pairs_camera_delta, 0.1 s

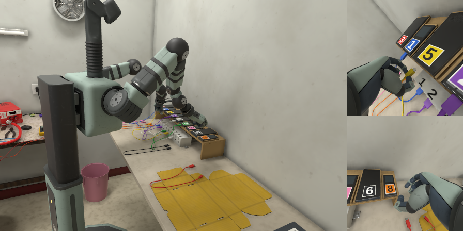R 131 55 1210, 4 66 75, 97 15 -19, 14, tips 14 21 91, 14 59 92, 6 36 62, -8 33 55. L -97 -8 1623, 3 93 37, 37 33 -87, 2, tips 17 -28 90, 19 -48 92, 5 -38 53, -9 -36 47. Base. Camera 647, 8 -94 -33

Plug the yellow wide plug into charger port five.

R: position x=+0 y=+0 z=+0 grip=-1 thumb thumb_x=+0 thumb_y=+0 thumb_z=+0 index index_x=+0 index_y=+0 index_z=+0 middle middle_x=+0 middle_y=+0 middle_z=-1 ring ring_x=+0 ring_y=+0 ring_z=+0 | L: position x=+6 y=+1 z=+0 rotation rx=+2.0 ry=+0.5 rz=-1.7 grip=-2 thumb thumb_x=+2 thumb_y=-10 thumb_z=-5 index index_x=-1 index_y=+10 index_z=-7 middle middle_x=+0 middle_y=+0 middle_z=+0 ring ring_x=+0 ring_y=+0 ring_z=+0 | base forward=+0 left=+0 turn_left=+0.0
